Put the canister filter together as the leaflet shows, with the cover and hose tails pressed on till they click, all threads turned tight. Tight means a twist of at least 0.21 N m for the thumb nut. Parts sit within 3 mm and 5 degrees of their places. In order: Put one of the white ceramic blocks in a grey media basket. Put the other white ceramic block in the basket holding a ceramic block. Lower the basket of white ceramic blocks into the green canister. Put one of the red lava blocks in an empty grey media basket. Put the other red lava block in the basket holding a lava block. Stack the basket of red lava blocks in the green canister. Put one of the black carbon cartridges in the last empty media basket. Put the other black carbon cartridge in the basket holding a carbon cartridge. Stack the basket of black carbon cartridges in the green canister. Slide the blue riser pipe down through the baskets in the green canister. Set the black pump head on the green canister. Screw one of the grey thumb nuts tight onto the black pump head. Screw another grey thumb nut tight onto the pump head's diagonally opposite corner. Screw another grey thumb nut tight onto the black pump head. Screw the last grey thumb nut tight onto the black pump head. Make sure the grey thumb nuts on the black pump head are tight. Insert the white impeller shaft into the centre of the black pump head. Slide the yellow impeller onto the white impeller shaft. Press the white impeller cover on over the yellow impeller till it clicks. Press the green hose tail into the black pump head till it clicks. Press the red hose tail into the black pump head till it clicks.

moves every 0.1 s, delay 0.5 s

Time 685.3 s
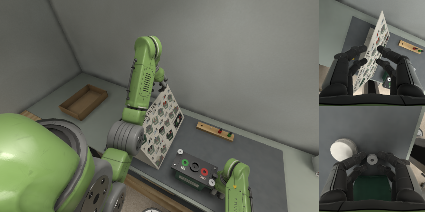C546 R571701295500600500454500411024t518480646i518520646m482521646r482480647e549631222 L495613390510594532599494487022t519519647i518481646m482481647r482519646e472598309

Rt500504500i500496500m500496500
Rt500504500i500496500m500496500r500505500
Rt500504500i500496500m500496500r500505500
Rt500504500i500496500m500496500r500505500
Rt500504500i500496500m500496500r500505500
Rt500504500i500496500m500496500r500505500
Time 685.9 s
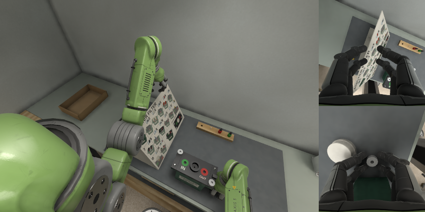C546 R571703295500600500454500411021t518482646i518518646m482519646r482482647e549631222 L495613390510594532599494487022t519519647i518481646m482481647r482519646e472598309

Rt500504500i500495500m500496500r500505500
Rt500504500i500495500m500496500r500505500
Rt500499500i500501500m500495500r500501500
Rt500502499i500497498m500497499r500503498
Rt500505498i500492497m500494497r500507497
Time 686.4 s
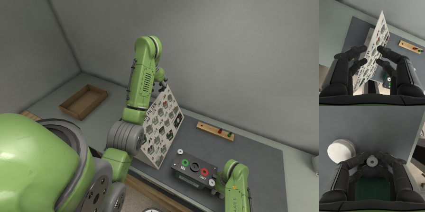C546 R571703295500600500454500411009t518488646i518513646m482513646r482489647e549631222 L495613390510594532599494487022t519519647i518481646m482481647r482519646e472598309

Rt500504499i500494498m500498498r500505498
Rm500497498
Rt500502499r500504498
hold
hold
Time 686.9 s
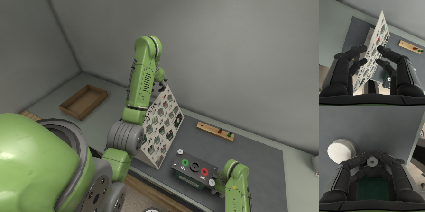C546 R571703295500600500454500411004t518490647i518510647m482509647r482493647e549631222 L495613390510594532599494487022t519519647i518481646m482481647r482519646e472598309

R500492499
R501483500
R505473501
R509467502
R513462502
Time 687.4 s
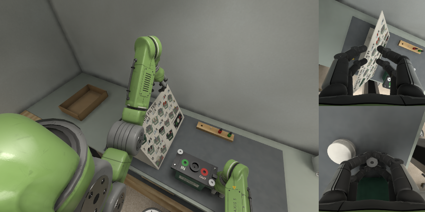C546 R571703295500600500454500411000t518493646i518507646m482508646r482495646e549631222 L495613390510594532599494487022t519519647i518481646m482481647r482519646e472598309

R515458500500500501500t500502499i500496498m500496498r500505498
R512452497501499502500t500503499i500495498m500495498
R506447494501497502500r500506498
R496451495500491501500
R487458498500484501500e501485503
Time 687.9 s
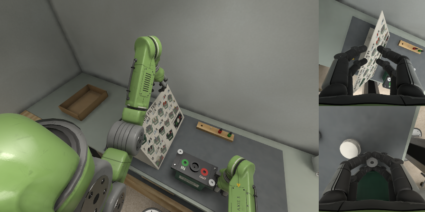C546 R573692296500600501454500411000t518493646i518507646m482509646r482495646e549628222 L495613390510594532599494487022t519519647i518481646m482481647r482519646e472598309

R478468501500474501500e500494504
R470477505501465500500e500497504
R464485507501461499500e499497503
R461490507500461499500e498498505
R459494507500461499500e498499506
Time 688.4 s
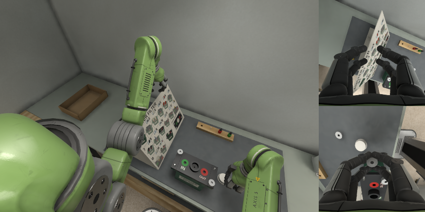C546 R577667295497600502460501408000t519493646i518507646m482508645r482495646e549619224 L495613390510594532599494487022t519519647i518481646m482481647r482519646e472598309

R459497508501461499500e498499506
R460500507501461499500e497499508
R460502507500461500500e496501509
R460503507500461500500e495501510
R460505507500461500500
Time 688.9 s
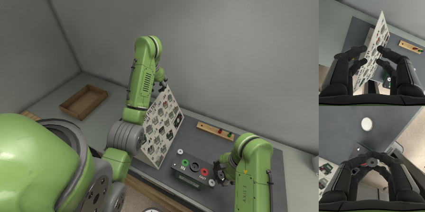C546 R561655298497600501521502402000t519493646i518507646m482508645r482496646e549617225 L495613390510594532599494487022t519519647i518481646m482481647r482519646e472598309

R459506506500460500500
R459507506501462500500
R464507506501467500500
R472507505500474500500
R485504502500486501500
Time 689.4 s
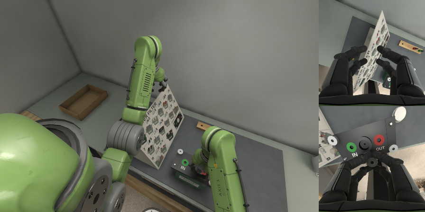C546 R539655303499600500581501442000t519493646i518507646m482508645r482496646e547616229 L495613390510594532599494487022t519519647i518481646m482481647r482519646e472598309

hold
hold
hold
hold
hold
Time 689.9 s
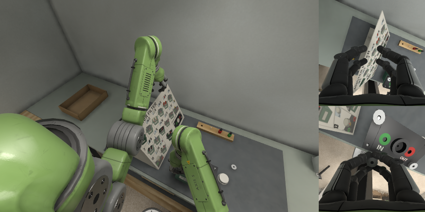C546 R519659306501600499600499503000t519493646i518507646m482508645r482496646e543615236 L495613390510594532599494487022t519519647i518481646m482481647r482519646e473598309

R499504508
R498508517
R499510517
R499510512
R500510505
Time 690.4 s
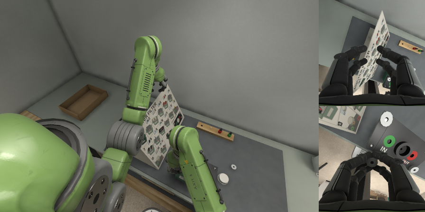C546 R518659307500600499600500506000t519493646i518507646m482508645r482496646e542615236 L495613390510594532599494487022t519519647i518481646m482481647r482519646e472598309

R501507500
R500504498
hold
hold
hold
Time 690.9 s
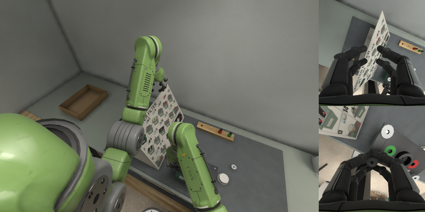C546 R517664313500600499600500506000t519493646i518507646m482508645r482496646e541617242 L495613390510594532599494487022t519519647i518481646m482481647r482519646e473598308

R501502499
R501504499
R501505499
R501504499500501500500
R501502499500511500500t500501499i500497499m500496499r500504498
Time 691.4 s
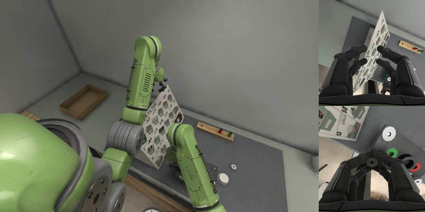C546 R517666314500600499600500506000t519493646i518507646m482508645r482496646e541618242 L495613390510594533599494487022t519519647i518481646m482481647r482519646e473598309

R500500499500523500500
R500500499500538499500
R501500499500549499500
R501499499501554500500
R500499499501555500500t500503499i500497499
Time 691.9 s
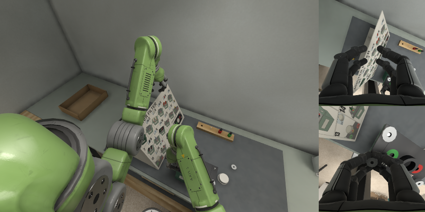C546 R518668314500600499600500505000t519493646i518507645m482508645r482496646e541619242 L495613390510594532599494487022t519519647i518481646m482481647r482519646e473598309

R500500499500555500500i500496499m500495498r500505498
R501500499500554500500m500494498
R501499499500554499500i500496498
R500499499500555499500
R500500499500555500500e499504503
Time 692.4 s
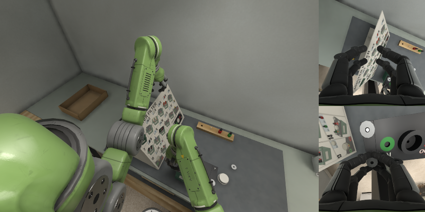C546 R518668314500600499578500437000t519492646i518506645m482509646r482496646e541623242 L495613390510594532599494487022t519519647i518481646m482481647r482519646e473598308

R500500499500555500500
R500499499500554500500e500501503
R500499499500554500500e500499502
R500499499500555500500e500498501
R500499499500555500500e500498500
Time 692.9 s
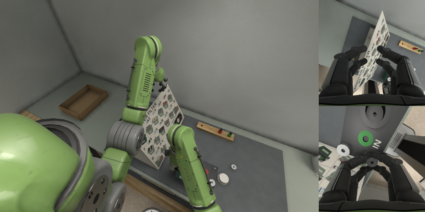C546 R518668314501600500487500401000t519493646i518506645m482509646r482496646e540628244 L495613390510594532599494487022t519519647i518481646m482481647r482519646e473598308

R500499499500555500500
R500499499500555499500
R500499499500555499500
R500499499500554500500
R500499499500554500500
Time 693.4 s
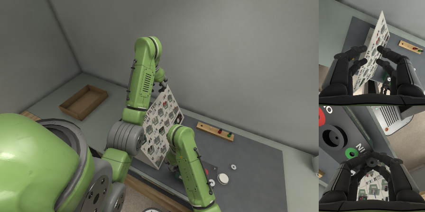C546 R518669314500600499408500460000t519493646i518506645m482508646r482496646e540629244 L495613390510594532599494487022t519519647i518481646m482481647r482519646e472599308

R500499499500555500500
R500499499501555500500
R500499499500554500500
R500499499500554500500
R500499499500553500500
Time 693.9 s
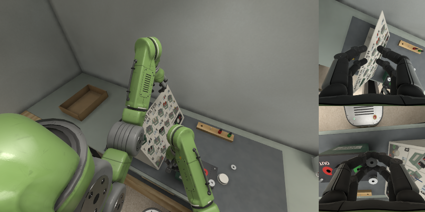C546 R518669314500600499418501557000t519493645i518505645m482508646r482496646e540632245 L495614390510594532599494487022t519519647i518481646m482481647r482519646e472599308

R500499499500544500500
R500499499500532500500
R500499499500517500500
hold
hold
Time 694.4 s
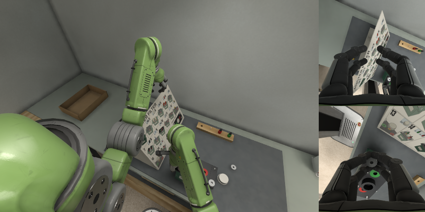C546 R518669314500600499506501600000t519493645i518504645m482508646r482496646e540634246 L495614390510594532599494487022t519519647i518481646m482481647r482519646e472599308

hold
Rt499500500i500501500m500498499r500502499
Rt500495501i500506501m500503500r500495500
Rt500492501i500510502m500506501r500490501
Rt500492501i500510502r500490501
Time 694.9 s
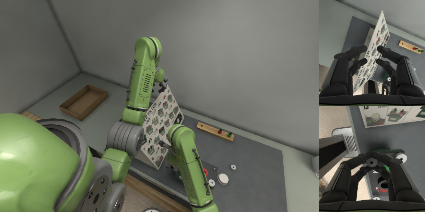C546 R518669314500600499553501585000t519493645i518504645m482508646r482496646e540634246 L495614390510594532599494487022t519519647i518481646m482481647r482519646e472599308

Rr500491500
Rt500499500i500503500m500502500r500495500
Rr500499500
R501500498500497500500
R501500498500484500500
R501499499500468500500r500501500
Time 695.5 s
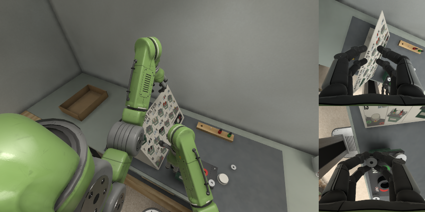C546 R518669314500600499553501585010t519486646i518512646m482513647r482488647e540634246 L495614390510594532599494487022t519519647i518481646m482481647r482519646e472599308

R500499499501455500500
R500500499501448500500i500499500
R500500498500446500500
R501499499500445500500
R501500499500445501500
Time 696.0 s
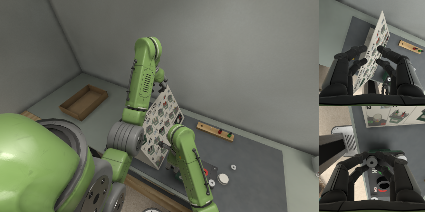C546 R518670314500600499544501590014t519485647i518515646m482514647r482485647e540634246 L495614390510594532599494487022t519519647i518481646m482481647r482519646e473599308

R500500499500445501500
R500500498500445500500
R500499498500445500500
R500499499500445500500
R501500499500445500500
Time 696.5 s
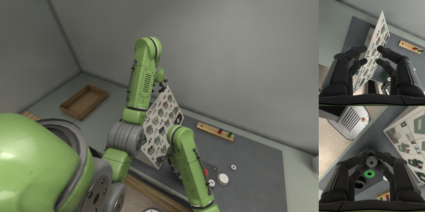C546 R518670314501600500453501588013t519485647i518515646m482515647r482485647e540631244 L495614390510594532599494487022t519519647i518481646m482481647r482519646e473599308

R501499499500445500500
R501499498500445500500
R500499499500445501500
R500500499500445501500
R500499499500445500500
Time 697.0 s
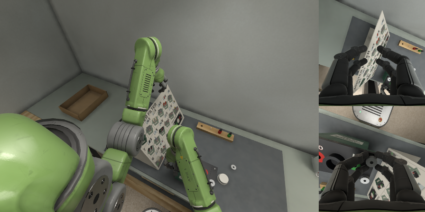C546 R518670314500600499400500505013t519485647i518514646m482515647r482485647e541627243 L495614390510594532599494487022t519519647i518481646m482481647r482519646e472599308

R500499498500445500500
R500499498500445500500
R501500499500445501500
R501500499500445501500
R500499499501445501500
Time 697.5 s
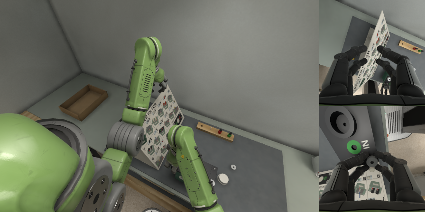C546 R518670314500600499445499417013t519485647i518514646m482515647r482485647e541622242 L495614390510594532599494487022t519519647i518481646m482481647r482519646e472599308

R500499498501444500500
R500499498500445500500
R500499499500445500500
R501500499500446501500e500499501
R501500499500451501500
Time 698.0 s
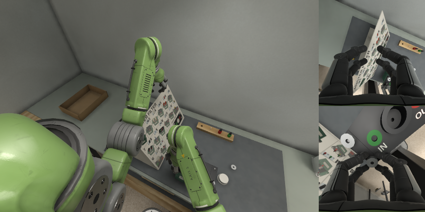C546 R518670314500600499543499410013t519485647i518514646m482515647r482485647e541618242 L495614390510594532599494487022t519519647i518481646m482481647r482519646e473599308

R501499499500459500500t500503500i500498500m500497500r500503500
R500499499500475500500t500505500i500496500m500495500r500505500
R500499499500490500500t500505500i500496500m500495500r500505500
Rt500505500i500496500m500495500r500505500e499508500
Rt500505500i500496500m500494500r500505500e501508500
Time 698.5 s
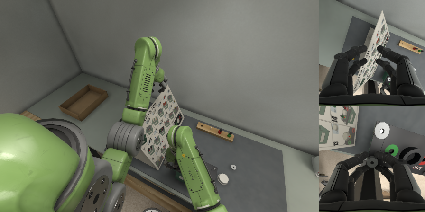C546 R518669314500600499600500491013t519485647i518514646m482515647r482485647e541614241 L495613390510594532599494487022t519519647i518481646m482481647r482519646e473599308

Rt500505500i500496500m500494500r500505500
Ri500496500r500505499
R500500499500503500500t500501500i500499500m500496499r500503499
R500500499500517500500t500503498i500496498m500494497r500506497
R500500499501532500500t500504498r500506498
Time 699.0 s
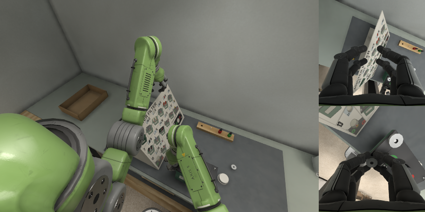C546 R518669314500600499595500531003t519491647i518510646m482510647r482490647e541613241 L495613390510594532599494487022t519519647i518481646m482481647r482519646e473598308

R500499499501545500500
R500499499500552500500
R500499499500555500500
R501499499500555499500
R500499499500555499500
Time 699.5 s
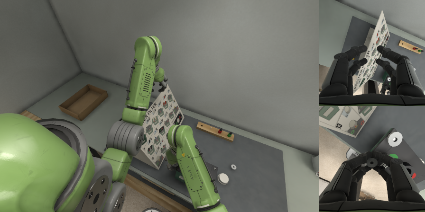C546 R518669314500600499598500521000t519494647i518508647m482507648r482493647e541614242 L495613390510594532599494487022t519519647i518481646m482481647r482519646e473598309

R500499499500555500500
R501499499500555500500
R501499499500555499500
R500499498500556499500
R500499498501555500500
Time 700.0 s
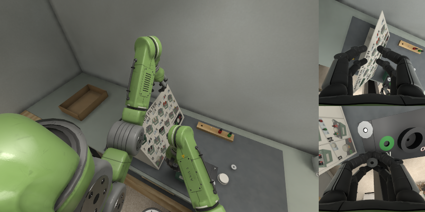C546 R518669314500600499575499433000t519494647i518507646m482507647r482494647e541619242 L495613390510594532599494487022t519519647i518481646m482481647r482519646e473598308

R500499499500555500500
R500499499500555500500
R500499499500555499500
R500499499500555499500
R500499499500555500500e500501502
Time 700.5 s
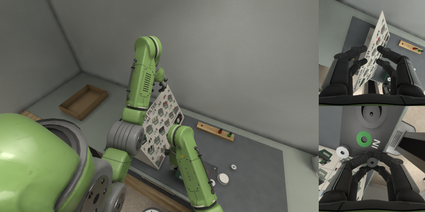C546 R518669314500600499480499402000t519494647i518508646m482507647r482494647e541624243 L495613390510594532599494487022t519519647i518481646m482481647r482519646e473598308

R500499499500555500500
R500499499500556500500e500499501
R500499499501555500500e500497500 Le500501500
R500499499500555500500
R500499499500555500500
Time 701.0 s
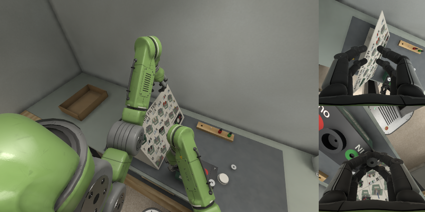C546 R518669314501600499406500467000t519494647i518508646m482507647r482494647e540629244 L495613390510594532599494487022t519519647i518481646m482481647r482519646e472598308

R500499499500556500500m500494498
R500499499500556499500
R500499499500555499500
R500499499501554500500
R500499499501549500500
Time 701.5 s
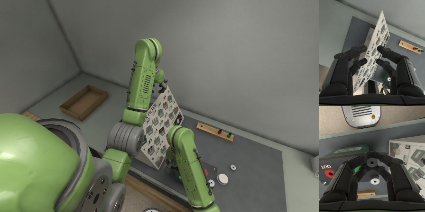C546 R518671314500600499423501564000t519494647i518507646m482507647r482494647e540631244 L495615390510594532599494487022t519519647i518481646m482481647r482519646e472600308

R500499499500540500500r500504498
R500499499500524500500t499500499i500499499m500497498r500501498
R500499499500510500500t499495500i500504500m500503499r500496499
Rt500492500i500507501m500507499r500492500
Rt500492500i500507501m500508500r500492500
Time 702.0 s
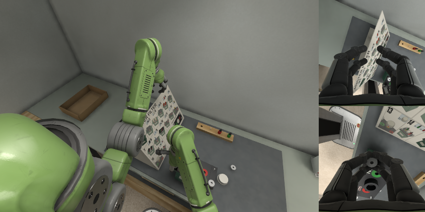C546 R518671314500600499515501599000t519494647i518507646m482507647r482494647e540635245 L495615390510594532599494487022t519519647i518481646m482481647r482519646e472600308

Rr500493500
Rt500498500m500503500r500495500
Rr500499500
Rt500501500
hold
